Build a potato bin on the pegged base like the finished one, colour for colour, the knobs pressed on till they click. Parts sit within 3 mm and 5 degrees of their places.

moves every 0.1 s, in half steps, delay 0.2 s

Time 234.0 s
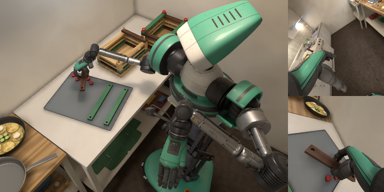C551 R400778525499600501401499485026t515526624i524566625m507566625r490541557l478542551e503755522 L513699334500600500533500594096t515512623i521394624m504394625r487393622l472396602e592684322

R565432577499452499500t501517496
R566454579500450500500i499491498m499492498
R566476579500450500500
R563490576499454499500
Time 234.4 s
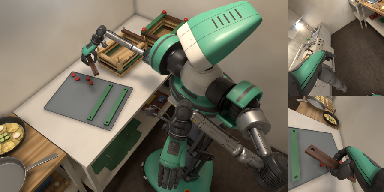C551 R412765539499600501410500456025t515526624i523566625m506566625r490543556l478542551e505750529 L514699334500600500533500594096t515512623i521394624m504394625r487393622l472396602e592684322

R557496568500458497500t501514497i499492498m500493498e509458535
R544500550501468499500t501511497i500493498m500494498e515460535
R529502534500480500500t501509498i500495498m500496498e510472522
R514500518500490500500t501507499i500496499m500497499
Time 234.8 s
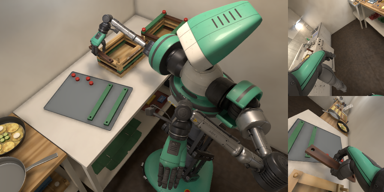C551 R426762556500600501432500426025t515526624i523566626m506566626r490543556l478542551e507741537 L513699334500600500533500594096t515512623i521394624m504394625r487393622l472396602e592684322

Ri499497499r500500501
Rt501510498i499496499m500496499
Ri499495499
Rl501498504
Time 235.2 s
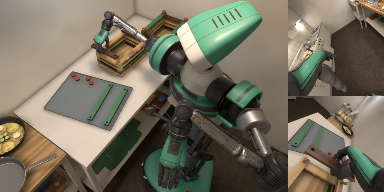C551 R429762559499600501437500422026t515525625i524566626m506566626r490543556l478542551e508739538 L513699334500600500533500594096t515512623i521394624m504394625r487393622l472396602e592684322

Rr500500499
hold
Rl502498503
hold
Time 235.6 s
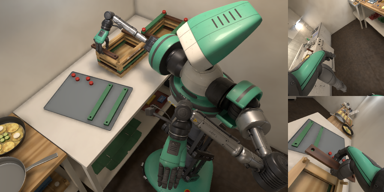C551 R429762559500600501437501422026t515525625i524566626m506566626r490543557l479540555e508739538 L514699334500600500533500594096t515512623i521394624m504394625r487393622l472396602e592684322

Rl502498502
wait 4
R507500507
R515500516501500501500
R518504522503500503500
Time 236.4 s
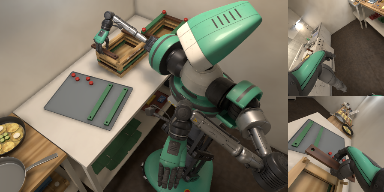C551 R429762559500600501437501422026t515525625i524566626m506566626r490543556l480537557e508739538 L513699334500600500533500594096t515512623i521394624m504394625r487393622l472396602e592684322

R517508520
R512508514
R506508505
R501508501
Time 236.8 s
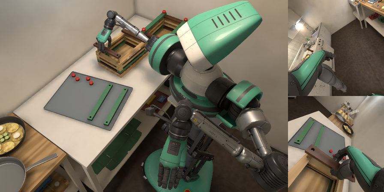C551 R432763564498600502437501422026t515525625i524566626m506566626r490543556l480537557e510739539 L514699334500600500533500594096t515512623i521394624m504394625r487393622l472396602e592684322

R500508497
R500506497
R499504499
R499504501
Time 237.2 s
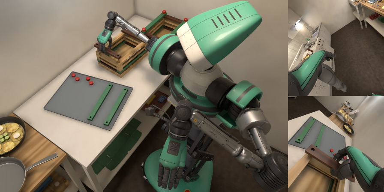C551 R433765564498600502437501422026t515525625i524566626m506566626r490543556l480537557e510740539 L513699334500600500533500594096t515512623i521394624m504394625r487393622l472396602e592684322

R499502504
R500502503
R503502500
R503504500
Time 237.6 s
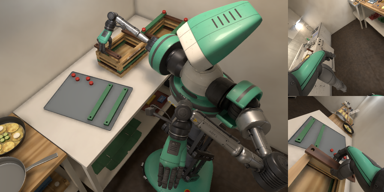C551 R433766564498600502437501422026t515526625i524566626m506566626r490543556l480537557e510740538 L513699334500600500533500594096t515512623i521394624m504394625r487393622l472396602e592684322

R500502500
hold
R499500499
hold
hold
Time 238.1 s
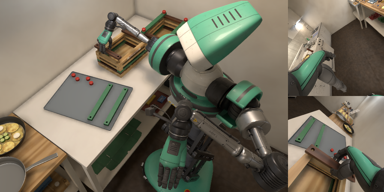C551 R433767564498600502437501422026t515526625i524566626m506566626r490543556l480537557e510740538 L513699334500600500533500594096t515512623i521394624m504394625r487393622l472396602e592684322

hold
R503508500
R503520500
R500532500
R500536500
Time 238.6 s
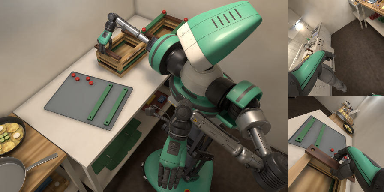C551 R433768564498600502437501422026t515526625i524566626m506566626r490543556l480537557e510740538 L513699334500600500533500594096t515512623i521394624m504394625r487393622l472396602e592684322

R500530500
R500522500
R500512500
hold
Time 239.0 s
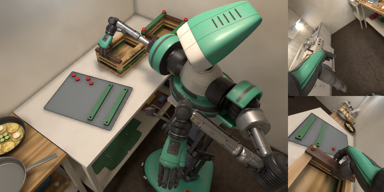C551 R433776564499600503437501422026t515525625i524566626m506566626r490543556l480537557e511742537 L513699334500600500533500594096t515512623i521394624m504394625r487393622l472396602e592684322

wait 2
Rt501507498i500496499m500497499l500499501
R500500500t500502500i500499500m500499500
Rt500499500i500501500m500501500l500501500
Rt500499500i500502500m500502500l500501499
Rt500499500i500502500m500502500
Rt500498500i500503500m500503500l501500500
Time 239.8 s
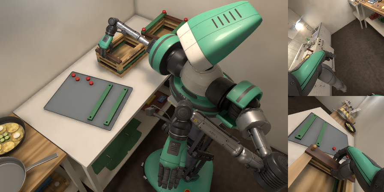C551 R433776564498600503437501422028t515524625i524567626m506567626r490543556l480537557e511742537 L514699334500600500533500594096t515512623i521394624m504394625r487393622l472396602e592684322

Rt500495500i500506500m500506500r500499502l501500501
Ri500506500l500501501
Rt500497500r500498506l499501502
Rr500499504
R500486500501502501500
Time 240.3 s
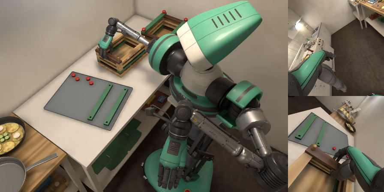C551 R433776564498600503437501422038t515520625i524573626m506573626r490542557l480537558e511742537 L513699334500600500533500594096t515512623i521394624m504394625r487393622l472396602e592684322

R497468497r500500502l500501501
R485462481500514500500
R467470462499530499500r500500502
R458490446499542499500r500500502
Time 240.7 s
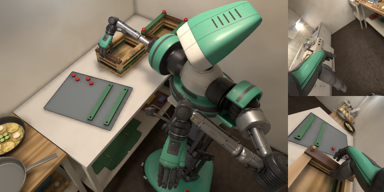C551 R432772564498600503436501423040t515519625i524575626m506574626r490541562l478539559e511742537 L513699334500600500533500594096t515512623i521394624m504394625r487393622l472396602e592684322

R456510436500546500500
R466530424500550500500r500500502
R481542413499550501500
R499548402499548501500
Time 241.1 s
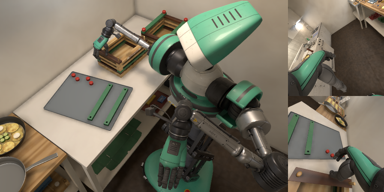C551 R423771552499600503415501447040t515519625i524575626m506574626r490541564l478539560e514750531 L513699334500600500533500594096t515512623i521394624m504394625r487393622l472396602e592684322

R516548396497548500500r500499501
R527544392497544500500
R538542392499540501500
R545538393500538500500e569526433
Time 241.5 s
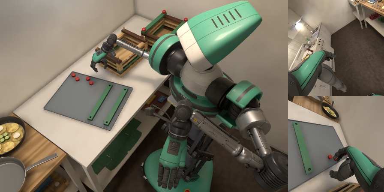C551 R424782530500600502402500481040t515519625i524575626m506574626r490540566l478539560e526761517 L513699334500600500533500594096t515512623i521394624m504394625r487393622l472396602e592684322

R551534395499534499500e575500465
R554534398499532499500e575480498
R557534401499532499500e564472512
R557530406499530499500e548474516
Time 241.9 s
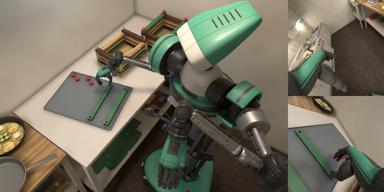C551 R435790507500600502400499507040t515519625i524575626m506574626r490540566l478539560e542762508 L513699333500600500533500594096t515512623i521394624m504394625r487393622l472396602e592684322

R554526414500526500500e530478514
R540522431500520500500e514486515
R527514452497514500500e502490515
R516508477499508499500e498496511
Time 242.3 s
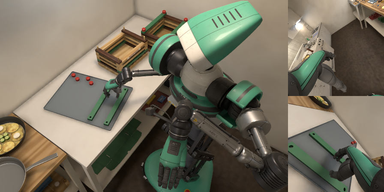C551 R445795489499600501403499526040t515519625i524575626m506574626r490540566l478539560e549758510 L514699334500600500533500594096t515512623i521394624m504394625r487393622l472396602e592684322

Re497498506
R500500500
hold
hold
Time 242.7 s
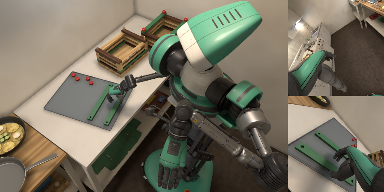C551 R449797483499600500405499532040t515519625i524575626m506574626r490540566l478539560e549757512 L513699334500600500533500594096t515512623i521394624m504394625r487393622l472396602e592684322

R500506500500502500500e496500507
R499514501500504500500e492498512
R497522503500506500500e488494519
R497530503e484488526
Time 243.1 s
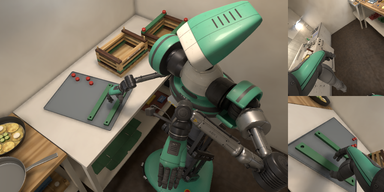C551 R449799483500600500406499534040t515519625i524575626m506574626r490540566l478539560e548757514 L514699333500600500533500594096t515512623i521394624m504394625r487393622l472396602e592684322

R499538501500502500500e483486531
R501538501e485486529
R501524501e490492518
R500508500e496498507
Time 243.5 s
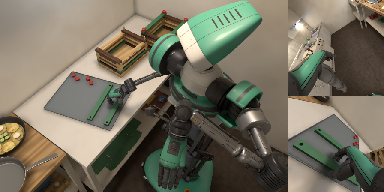C551 R449806483500600500407500536040t515519625i524575626m506574626r490540566l478539560e544754520 L513699334500600500533500594096t515512623i521394624m504394625r487393622l472396602e592684322

hold
hold
R500502500t500504500i500496500m500496500e495496506
R500506500t500506500i500493500m500494500e492494512
Re493494510
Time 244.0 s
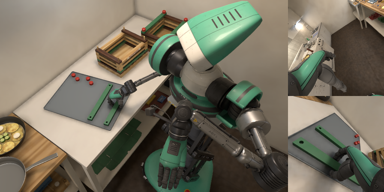C551 R449807483500600500407500536040t515519625i524575626m506574626r490540566l478539560e544754521 L514699334500600500533500594096t515512623i521394624m504394625r487393622l472396602e592684322

Rt500505500i500493500m500495500
Rt500501499i500497499m500498499
Rt501514497i499492498m500493498r500500499l500500499
Rt502525492i498487496m500488495r500500497l501500497
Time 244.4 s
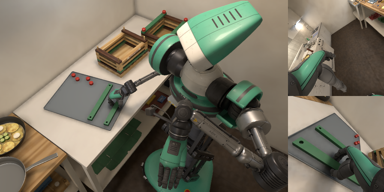C551 R449808483499600500407499536029t515524625i524569626m506568626r490540566l478539560e543753522 L514699334500600500533500594096t515512623i521394624m504394625r487393622l472396602e592684322

Rt503530489i498485495m499485494
Rt503528490i498486496m499487494r500500497
Rt502526491i498487496m499487495r500500497l501501497
Rt502524493i498488497
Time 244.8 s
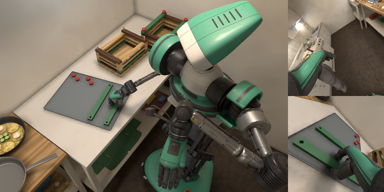C551 R449808483499600500407499535024t515527624i524566625m506566625r491540563l479539557e543753522 L514699334500600500533500594096t515512623i521394624m504394625r487393622l472396602e592684322

Rt502521494i499489497m500489496r500500497
R500500500t502516495i499491498m500492497r500500497l500500498
R499484501t501513497i499493499m500493498l500500498
R494462503t501511497i499494499m500494498r499501497l500500498
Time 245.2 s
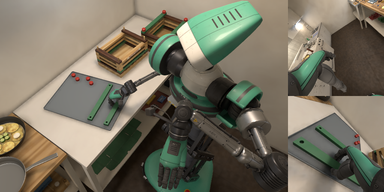C551 R449808483500600500407500536025t515527624i524566625m506566625r491540560l479540554e543753522 L514699334500600500533500594096t515512623i521394624m504394625r487393622l472396602e592684322

R477438517l500501498
R458422529t501511497i500495498
R440416540r500501499l500501499e443500521
R429416546t501512497i499494498m499494498r500502499e430500523
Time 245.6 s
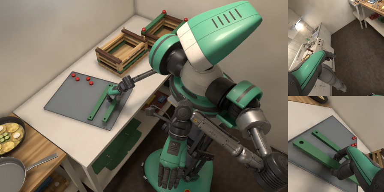C551 R445798485500600500407500536025t515526624i524567626m507566625r490541557l479541552e541753523 L514699334500600500533500594096t515512623i521394624m504394625r487393622l472396602e592684322

R425416551t501516496i499492498m499492497e426498519
R426414552t501520495i499491498m499490497e424496515
R437406546t502521494m500490496l500501500e426490514
R453404546500502500500i499490497e436486515
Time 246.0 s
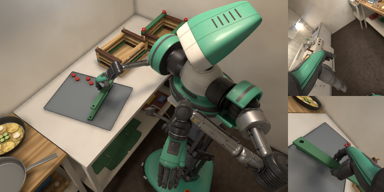C551 R428778497500600500406500535025t515526624i524566625m506566625r490542556l478541551e523752528 L513699334500600500533500594096t515512623i521394624m504394625r487393622l472396602e592684322

R477428571500506500500t501518495i498491498
R499458599501508501500t501516496i498492498m499491497
R510480617501510501500t501515496i499493498m499492497
R513492623500510500500t501514496m499493497
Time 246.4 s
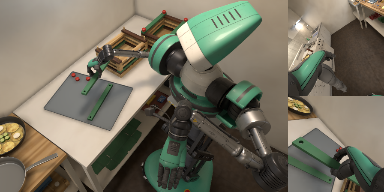C551 R422763512500600500408500539025t515526624i524566625m507566625r490543556l478542551e517750531 L513699333500600500533500594096t515512623i521394624m504394625r487393622l472396602e592684322

R512498624500510500500t501513497i499494499m500493498
R509500621501510501500e525490509
R509500621501510501500e516486512
R511498623501510501500e508486512
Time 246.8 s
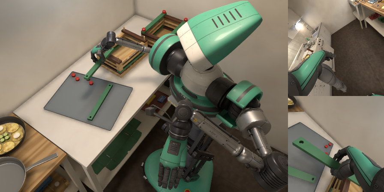C551 R425762539500600500411500545025t515526624i524567626m506566626r490543556l478542551e523749532 L514699334500600500533500594096t515512623i521394624m504394625r487393622l472396602e592684322

R511496623501510501500t501511497i500494498m499494497
R511496623503510500500t501510498i500495499m499494498
R509498621501510499500t500509498m500495498
R509498621500510500500t501511498
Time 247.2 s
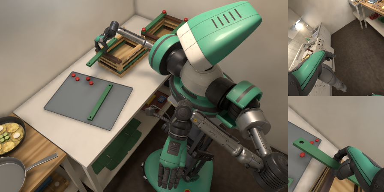C551 R426761562499600500414499551025t515526624i524566626m506566625r490543556l478542551e524747534 L513699334500600500533500594096t515512623i521394624m504394625r487393622l472396602e592684322

R509498621501512501500
R510498620503512500500
R509500613503510500500t500510498
R507502600503508500500t500508498i499496499
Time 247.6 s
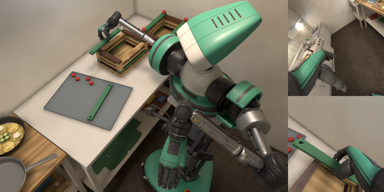C551 R429761592500600500419500558026t515526624i524567626m507566625r490543556l478542551e518740539 L513699334500600500533500594096t515512623i521394624m504394625r487393622l472396602e592684322

R505504575503506500500i499497499m499496499
R505506548503504500500t500507499l500499500
R501504523i500497499r500500501
R500500506501502501500t501509498i500496499m500495498
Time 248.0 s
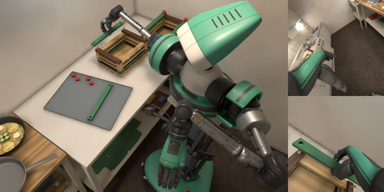C551 R430762609500600500421500562026t515526624i523567626m506567626r490543556l478542551e512735542 L513699334500600500533500594096t515512623i521394624m504394625r487393622l472396602e592684322

hold
Rt501509498r500501499
Rt500508498m500496499
Rt500509498
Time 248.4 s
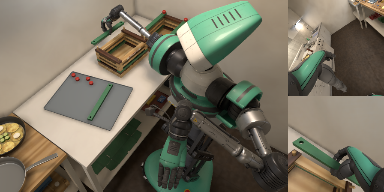C551 R430762610499600501422499562026t515526625i524567626m506566625r490543557l478541551e512735542 L513699334500600500533500594096t515512623i521394624m504394625r487393622l472396602e592684322

Rl502499504
Rm500495498
R500498500t501509498l502499503
Rl502498503
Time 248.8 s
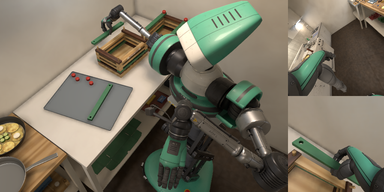C551 R430762610499600501422499562026t515526624i524567626m506567626r490543556l479540554e512735542 L513699334500600500533500594096t515512623i521394624m504394625r487393622l472396602e592684322

hold
Rl501498502
hold
hold
hold
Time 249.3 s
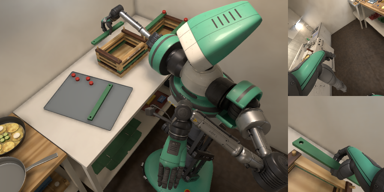C551 R430762610499600501422499562026t515526624i524567626m506566625r490543556l480538557e512735542 L513699334500600500533500594096t515512623i521394624m504394625r487393622l472396602e592684322

hold
R508498494
R518500486
R523502483
R520506483e525510496
R512508489
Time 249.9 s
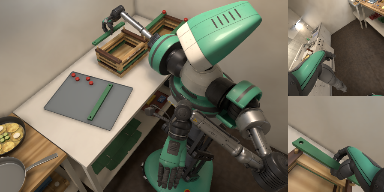C551 R433762608499600501422499563026t515526624i524567626m506566625r490543556l480538557e515737541 L513699334500600500533500594096t515512623i521394624m504394625r487393622l472396602e592684322

R507508495
R500510497497498500500
R499510499
R499506501500500500500
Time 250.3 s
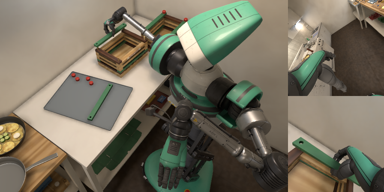C551 R435764606499600501422499562026t515526624i524567626m506566625r490543556l480538557e518738540 L514699334500600500533500594096t515512623i521394624m504394625r487393622l472396602e592684322

hold
R501502501
R503502500
R503504500
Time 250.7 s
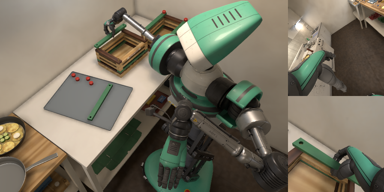C551 R435765606499600501422499562026t515525624i524567626m506566625r490543556l480538557e517738540 L514699334500600500533500594096t515512623i521394624m504394625r487393622l472396602e592684322

R503502497
R500502497
R497502500
R499500501
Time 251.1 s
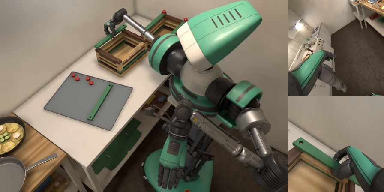C551 R435766606499600501422499562026t515526624i524567626m506566625r490543556l480538557e518739540 L513699334500600500533500594096t515512623i521394624m504394625r487393622l472396602e592684322

hold
hold
hold
R500510500
R500520500
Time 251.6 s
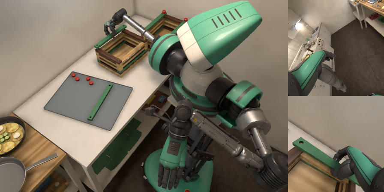C551 R435766606499600500422499562026t515526624i524567626m506566625r490543556l480538557e518739540 L513699334500600500533500594096t515512623i521394624m504394625r487393622l472396602e592684322

R500524500
R500520500
R501512499
hold
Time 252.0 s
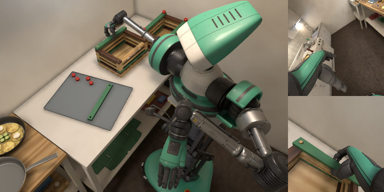C551 R435771606499600501422499562026t515526624i524567626m506566625r490543556l480538557e518740539 L513699334500600500533500594096t515512623i521394624m504394625r487393622l472396602e592684322

hold
R500502500
Rt500507499i500497500m500496499l500499501
Rt500502500i500499500m500499500
R500500500t500499500i500501500m500501500l500501500
Rt500499500m500501500l500501499
Rt500498500i500502500m500502500
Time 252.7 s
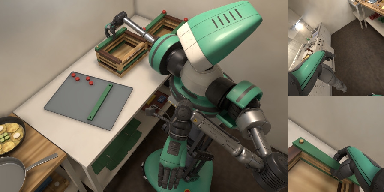C551 R435771606499600501422499562028t515524625i524567626m506567625r490543556l479537557e518740539 L514699334500600500533500594096t515512623i521394624m504394625r487393622l472396602e592684322

Rt500498500i500503500m500503500
Rt500495500i500507500m500506500r500499502l501500501
Rl500500501
Rt500497500i500504500m500504500r500498506l500501502
Rr500499503l500501502
R499486499r500498506l500501501
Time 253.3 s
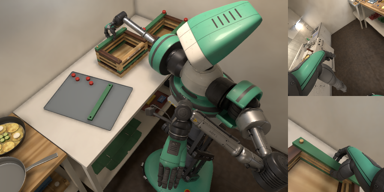C551 R435771606499600501422499562039t515519625i524574626m506573625r490542557l479538558e518740539 L513699334500600500533500594096t515512623i521394624m504394625r487393622l472396602e592684322

R498468496r500499505l500501501
R495462466500498500500
R492468428500494500500
R491482400500492500500r500500501
